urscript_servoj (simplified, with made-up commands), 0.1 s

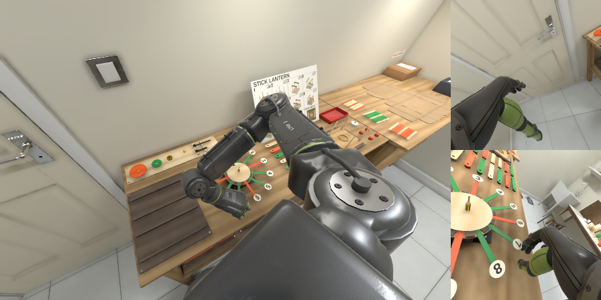R joints 76 41 -114 121 88 -100 -142, 240 -236 26, -4 -4 -100, -68 -73 6, 19, tips 15 30 125, 23 64 125, 6 63 125, -10 40 66, -22 39 59. L joints -24 74 69 114 86 -100 8, 323 494 344, 0 0 -100, -100 0 0, 96, tips 15 12 123, 21 -106 124, 4 -106 125, -13 -107 122, -28 -104 102. Torso joints 445. Base. Head -41 48. Camera 78 -48 606, 51 -44 -74, -66 -75 0
right: servoj([1.3271, 0.7145, -1.9827, 2.1196, 1.5396, -1.7495, -2.4713])
right: rq_move(206)
right: set_thumb([0.015, 0.030, 0.125])
right: set_index([0.023, 0.064, 0.125])
right: set_middle([0.006, 0.063, 0.125])
right: set_ring([-0.010, 0.040, 0.066])
right: set_little([-0.022, 0.039, 0.059])
left: servoj([-0.4218, 1.2849, 1.2095, 1.9841, 1.4949, -1.7399, 0.1456])
left: rq_move(0)
left: set_thumb([0.015, 0.012, 0.123])
left: set_index([0.021, -0.106, 0.124])
left: set_middle([0.004, -0.106, 0.125])
left: set_ring([-0.013, -0.107, 0.122])
left: set_little([-0.028, -0.104, 0.102])
set_torso([0.445])
set_base([0.000, 0.000, 0.0000])
set_head([-0.7167, 0.8366])

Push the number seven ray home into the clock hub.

right: servoj([1.3236, 0.7085, -1.9839, 2.1281, 1.5318, -1.7533, -2.4571])
right: rq_move(74)
right: set_thumb([0.015, 0.003, 0.125])
right: set_index([0.026, 0.099, 0.124])
right: set_middle([0.006, 0.090, 0.125])
right: set_little([-0.021, 0.039, 0.060])
left: servoj([-0.4218, 1.2845, 1.2095, 1.9832, 1.4947, -1.7398, 0.1445])
set_base([0.000, 0.000, -0.0002])
